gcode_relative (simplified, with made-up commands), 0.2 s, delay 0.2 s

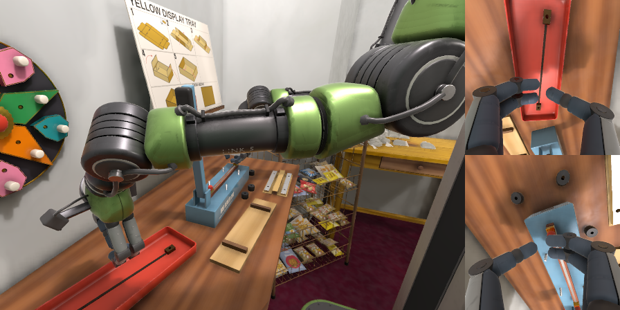R 553 -87 80, 13 -4 -99, -96 26 -14, 13, tips 0 -16 130, 12 13 127, -12 15 131. L 588 390 78, 7 -2 -100, 93 -35 7, 9, tips 0 14 129, 12 -13 131, -12 -13 131. Base. Camera 296 620 382, 31 -88 -35, -94 -34 2

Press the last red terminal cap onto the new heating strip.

T1 G91 G1 X-0.3 Y0.2 Z-0.6 A0.0 B0.0 C0.0 S15.5
T1 M100 (index) 0.0 3.3 3.7
T2 G91 G1 X0.0 Y0.0 Z0.0 A0.0 B0.0 C0.0 S9.1
